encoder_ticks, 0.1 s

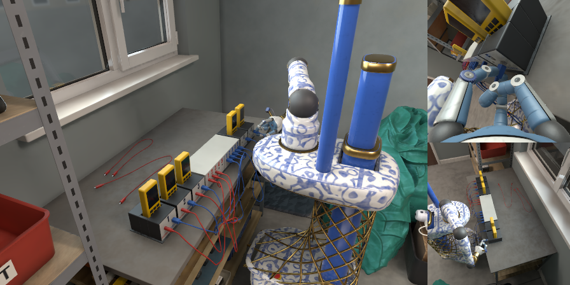R joints 71 74 -7 87 56 95 2, 326 -267 807, 62 76 -18, 2 -25 -97, 12, tips 0 -8 144, -18 -10 95, -4 13 147. Torso joints 529. Base. Camera -141 1097 1501, 42 -78 -47, -89 -46 -4
2860,2895,1972,3039,2688,3132,2069,12,0,-8,144,-18,-10,95,-4,13,147,529,0,0,2048

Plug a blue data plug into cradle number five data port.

2858,2885,1972,3049,2690,3127,2069,16,0,14,129,-18,-10,96,4,-12,135,529,0,0,2048
